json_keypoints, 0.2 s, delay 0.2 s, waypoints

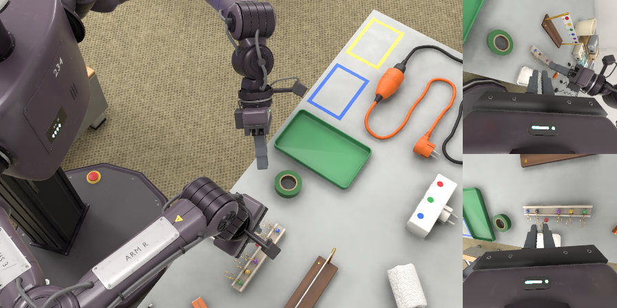R 538 -73 81, 20 25 -95, -28 -91 -30, 12. L 520 58 145, 29 -65 -70, 9 -72 69, 7. Camera 620 -456 1176, -14 44 -89, 96 28 -1
{"right": {"points": [513.6, -103.0, 194.9, 542.3, -58.6, 86.1, 533.5, -87.3, 76.6]}, "left": {"points": [484.9, 135.7, 229.6, 521.4, 48.5, 154.5, 519.0, 67.9, 135.7]}}

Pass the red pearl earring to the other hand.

{"right": {"points": [517.0, -125.2, 204.8, 543.4, -60.0, 106.4, 531.2, -83.1, 92.3]}, "left": {"points": [464.1, 86.1, 218.4, 500.5, -1.6, 143.7, 498.2, 18.9, 123.9]}}
